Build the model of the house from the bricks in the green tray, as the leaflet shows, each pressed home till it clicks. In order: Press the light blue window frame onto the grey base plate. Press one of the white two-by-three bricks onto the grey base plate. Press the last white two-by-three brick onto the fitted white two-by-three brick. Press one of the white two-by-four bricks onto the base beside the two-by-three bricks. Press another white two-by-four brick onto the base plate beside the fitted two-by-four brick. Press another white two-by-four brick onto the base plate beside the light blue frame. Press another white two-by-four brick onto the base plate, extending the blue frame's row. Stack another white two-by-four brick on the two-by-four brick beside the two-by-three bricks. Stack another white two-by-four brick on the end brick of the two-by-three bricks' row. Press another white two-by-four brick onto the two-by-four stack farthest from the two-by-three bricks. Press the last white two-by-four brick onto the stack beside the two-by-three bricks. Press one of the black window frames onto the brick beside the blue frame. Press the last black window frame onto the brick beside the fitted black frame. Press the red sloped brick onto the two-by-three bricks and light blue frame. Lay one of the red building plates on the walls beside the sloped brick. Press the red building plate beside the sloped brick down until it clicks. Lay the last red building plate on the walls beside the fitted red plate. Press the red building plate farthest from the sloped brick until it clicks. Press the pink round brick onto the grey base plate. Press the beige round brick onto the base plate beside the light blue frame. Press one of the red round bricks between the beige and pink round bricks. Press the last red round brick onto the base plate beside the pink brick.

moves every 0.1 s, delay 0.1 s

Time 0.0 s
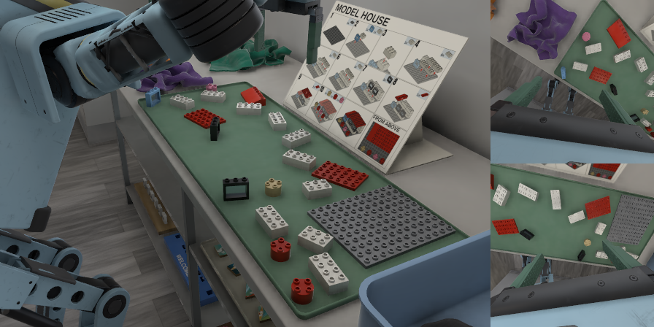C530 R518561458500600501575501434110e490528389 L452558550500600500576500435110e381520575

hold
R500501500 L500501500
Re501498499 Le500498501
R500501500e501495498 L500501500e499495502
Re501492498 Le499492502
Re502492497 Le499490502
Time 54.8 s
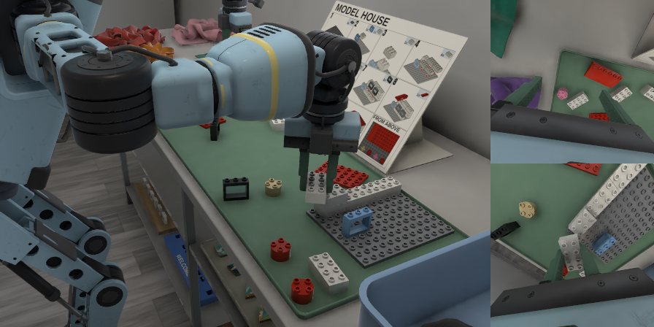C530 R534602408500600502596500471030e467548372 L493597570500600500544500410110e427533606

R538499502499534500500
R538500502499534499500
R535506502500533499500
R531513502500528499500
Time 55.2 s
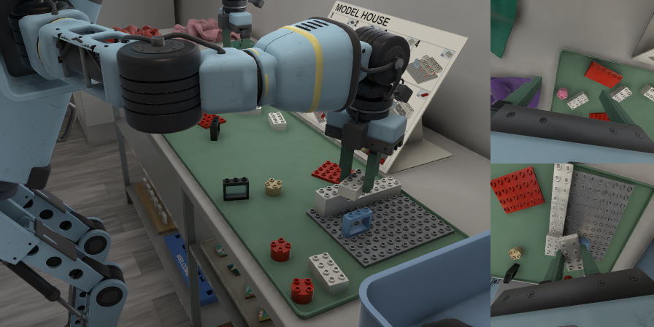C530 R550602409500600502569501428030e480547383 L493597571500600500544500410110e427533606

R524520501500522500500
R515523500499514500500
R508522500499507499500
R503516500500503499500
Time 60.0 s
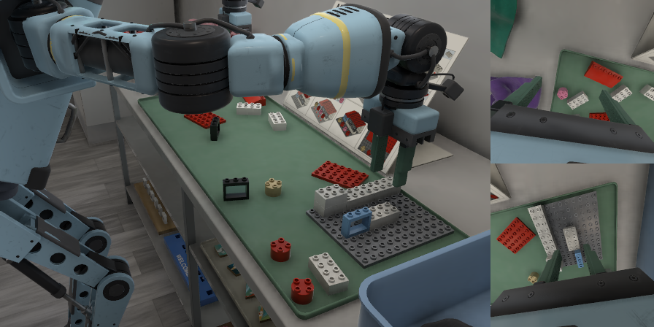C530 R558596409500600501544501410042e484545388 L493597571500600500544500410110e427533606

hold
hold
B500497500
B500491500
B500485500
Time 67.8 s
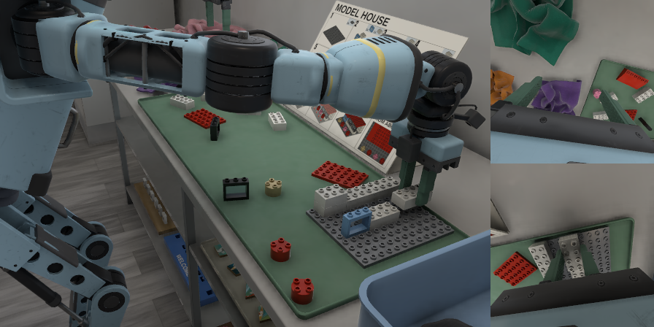C530 R574613417500600501544501410030e499552402 L480584600500600500544500410110e406530619

hold
hold
R500500500
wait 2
R497503500501500500500
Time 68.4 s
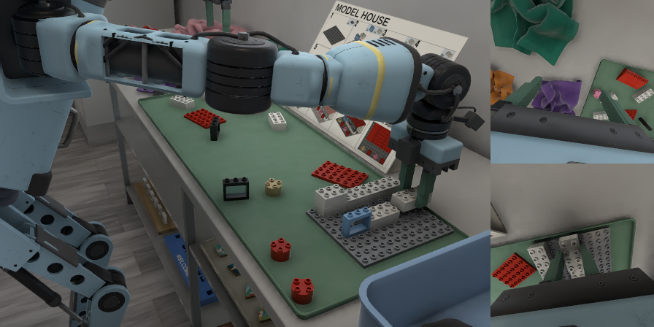C530 R574613417500600501544501410030e499552402 L480584600500600500544500410110e406530619

R495507499
R496508499
R498506499
R499503499 L500500500
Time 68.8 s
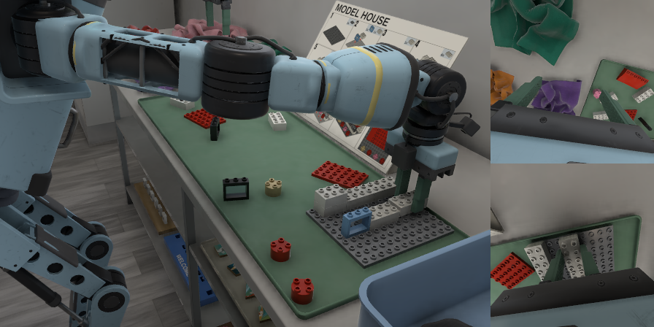C530 R573616416500600502544502410030e498553400 L480584600500600500544500410110e406530619

R500502498
R499502499
R499502501
R499505501
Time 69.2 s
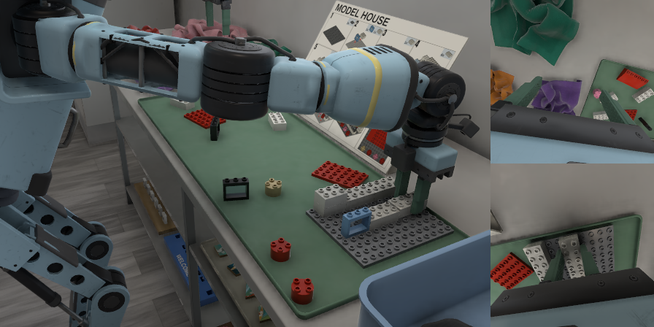C530 R573616416501600502544502410030e497553399 L480584600500600500544500410110e406530619

R500509500
R500514500
R500517500
R500517500
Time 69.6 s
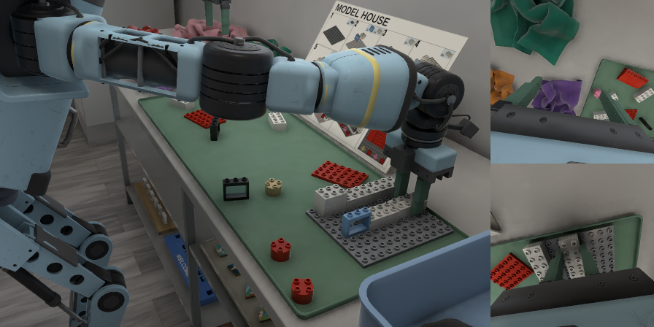C530 R573617416501600502544502410030e498554400 L479584600500600500544500410110e406530619

R500514500
R500508500
R500503500e501497500
R500502500
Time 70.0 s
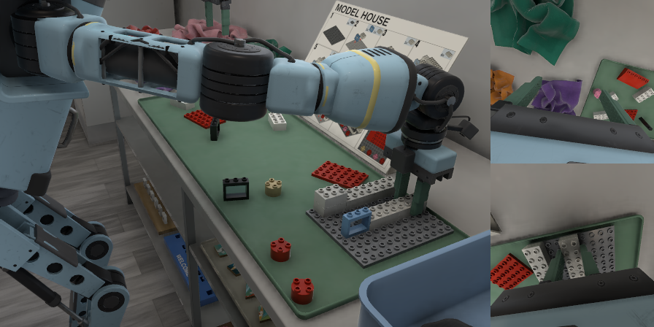C530 R573617416501600502544502410030e498553400 L479584600500600500544500410110e406530619

hold
hold
R500501500500500501516
R500499500
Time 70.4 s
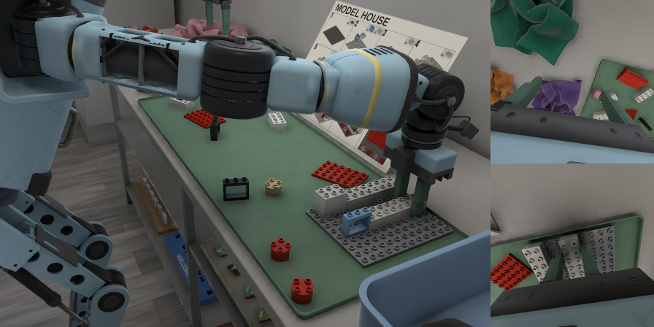C530 R573617416501600502544502410037e498553400 L480584600500600500544500410110e406529619

R500495500
R499488502500499500500
R494480506500497500500
R488475513500494500500
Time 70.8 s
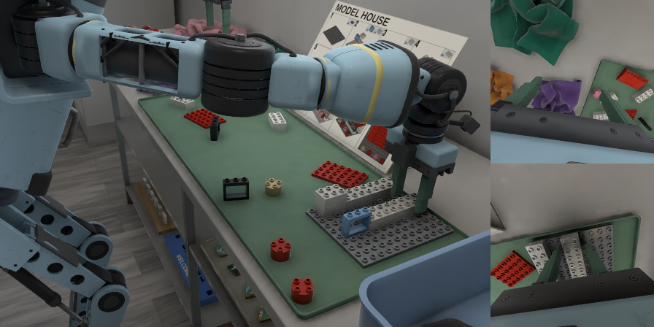C530 R572614417500600503545502411046e498552399 L480584600500600500544500410110e406529619

R478479525500489500500
R469488535500485500500
R465495538500483500500e490495484
R464498539500482500500e493495489
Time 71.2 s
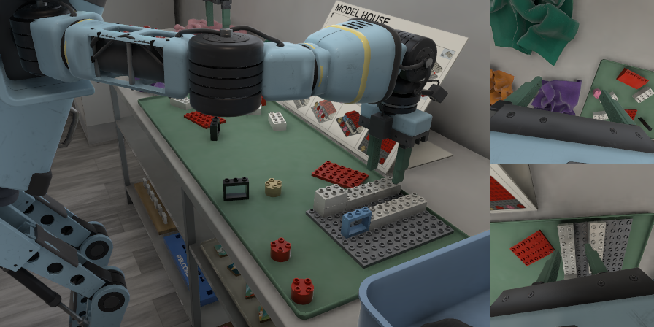C530 R560606431501600502563501422046e493548391 L480584600500600500544500410110e406529619

R464500540501482500500e497496495
R463501540501482500500e499499498
R463499540500482500500
R464500539500482501500
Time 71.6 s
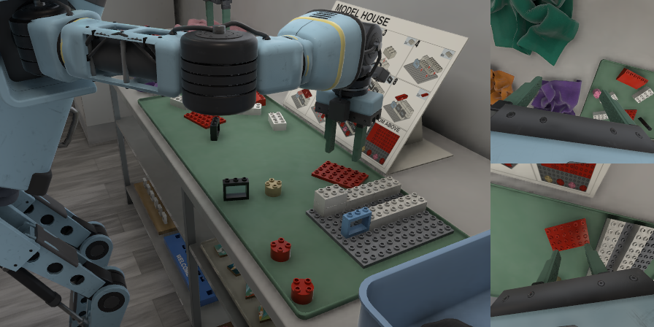C530 R544606448501600502582500442046e492547390 L480585600500600500544500410110e406530619

R465499540501482501500
R464500540500482500500
R464499539500482500500e508497515
R463499540500482500500e510497519
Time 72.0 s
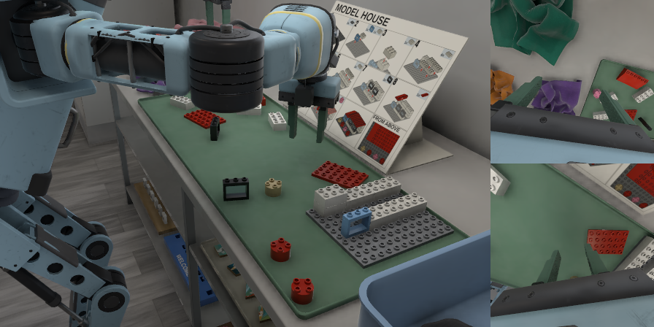C530 R528605465501600502594500466046e495547395 L480584600500600500544500410110e406529619

R464500540501482500500e511498523
R464501539500482500500e511499524
R464498540500482500500e511497528
R464499539500482501500e511498532
